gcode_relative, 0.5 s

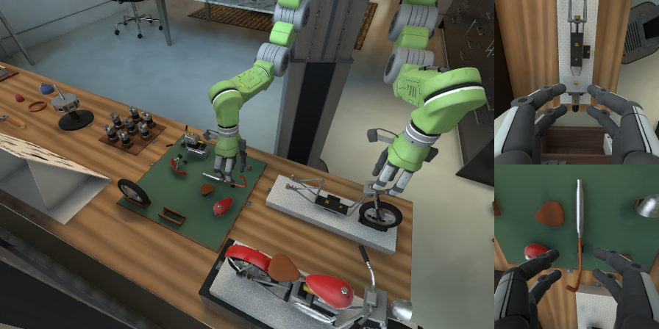R 476 -370 69, 21 4 -98, -89 43 -17, 50, tips 18 -33 146, 18 33 147, -18 33 147, -18 -33 147. L 607 18 204, -2 -4 -100, -91 42 0, 30, tips 18 23 146, 18 -24 146, -18 -22 146, -18 24 146. Base. Camera 989 -327 689, -66 1 -75, -1 100 2

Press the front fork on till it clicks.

T1 G91 G1 X0.3 Y0.0 Z-0.2 A0.0 B0.0 C0.0 S49.5
T2 G91 G1 X0.4 Y0.5 Z-2.5 A7.1 B-3.1 C-0.5 S16.4
T2 M100 (thumb) 0.0 -6.2 0.0
T2 M100 (index) 0.0 5.6 0.0
T2 M100 (middle) 0.0 6.5 0.0
T2 M100 (ring) 0.0 -5.7 0.0
